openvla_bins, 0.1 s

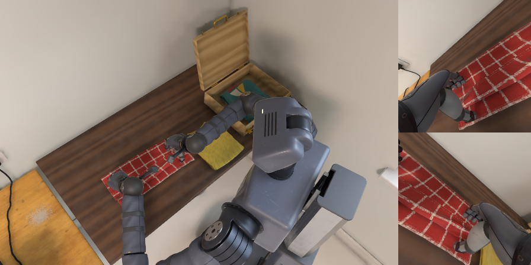R -101 92 1446, -4 57 82, -67 -63 40, 66, tips 15 7 125, 21 88 125, 4 87 126, -12 88 122, -28 90 109. L -287 218 1351, -4 56 82, 67 63 -40, 75, tips 15 -2 125, 21 -91 125, 4 -91 125, -12 -91 122, -27 -89 109. Base. Camera 1266, 4 -57 -82

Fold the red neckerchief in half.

128 128 128 128 128 128 174 128 128 128 128 128 128 128 128 128 128 128 128 128 128 128 128 128 128 128 128 128 198 128 128 128 128 128 128 128 128 128 128 128 128 128 128 128 128 128 128
